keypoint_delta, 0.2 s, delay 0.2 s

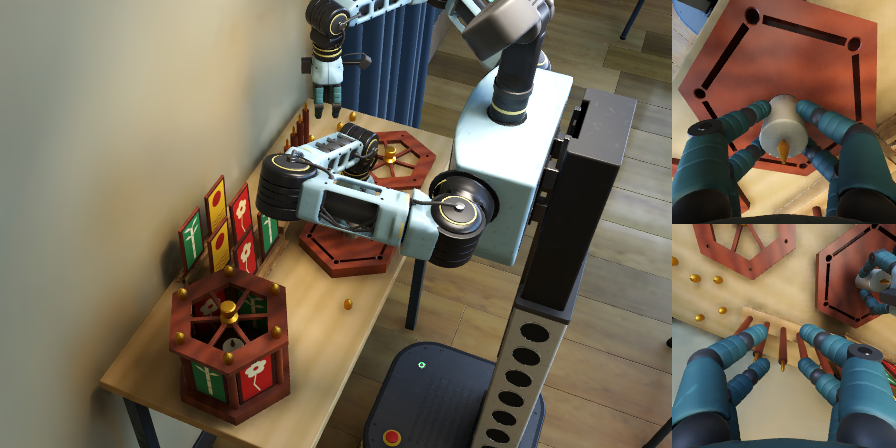R 3 1043 1331, 0 100 0, 7 0 -100, 28, tips 19 -22 131, 19 22 131, -19 22 131, -19 -22 131. L 65 1218 1158, 0 100 0, -93 0 -36, 21, tips 19 18 130, 19 -19 131, -19 -19 130, -19 18 131. Base. Camera 1285, 2 73 68, 100 -2 0

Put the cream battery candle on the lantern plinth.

R428519421491501501509500495t500500500i500500500m500500500r500500500 L496454494486500495515500506t499509500i500493500m500493500r500508500 B500500500
